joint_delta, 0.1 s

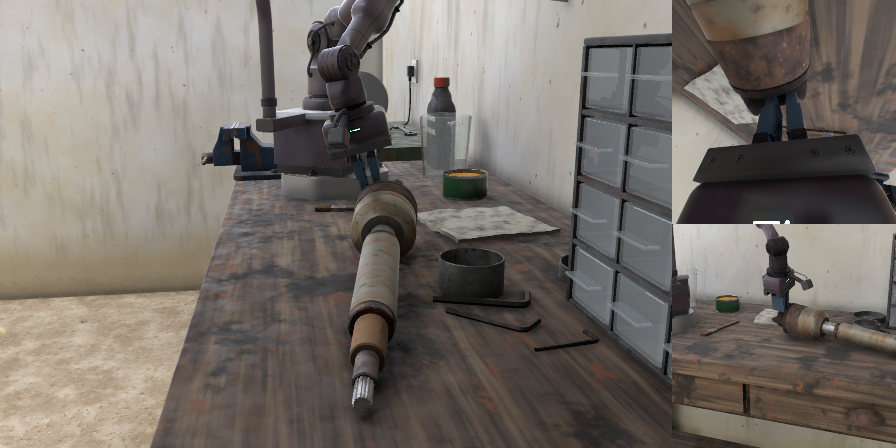R joints 29 59 -47 97 66 62 -38, 236 -358 978, 20 16 -97, -91 -34 -24, 9. Camera 626 -1290 1169, -42 87 -25, 90 43 -2

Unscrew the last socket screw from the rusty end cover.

R491502493500490498516491
